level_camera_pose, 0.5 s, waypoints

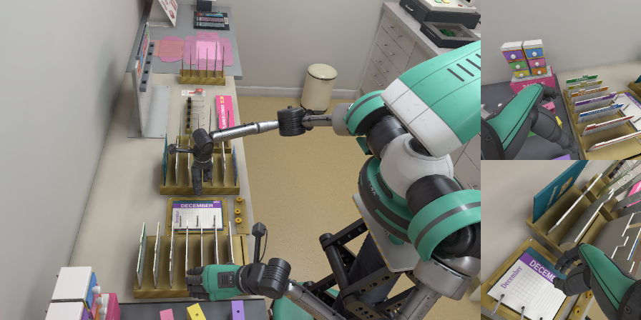R -65 971 939, 9 87 -49, -14 50 86, 14, tips 15 33 124, 24 61 125, 6 61 126, -10 41 64, -22 40 56. L 6 830 526, -10 83 55, 99 1 16, 96, tips 15 12 123, 21 -106 124, 4 -106 125, -13 -107 122, -28 -104 102. Base. Camera 1001, 6 65 75, 100 -9 0
R484743485509587451486550586014t500500500i500500500m500500500r500500500l500500500 L501708381490583555599501516096t500500500i500500500m500500500r500500500l500500500 B500500500

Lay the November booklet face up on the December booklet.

R484723480511593464451536579013m500501500r500499502l501500503 L502708381
